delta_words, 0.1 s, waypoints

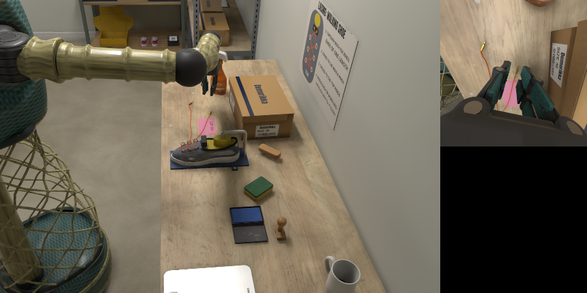R -17 921 1538, -1 100 -3, 96 0 -29, 23. Base. Camera 1032, 2 63 77, 100 -4 0

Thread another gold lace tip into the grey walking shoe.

R left 40 up 20 away 10 tipnear 1 cw 6 tipleft 1 close 1 B500500500
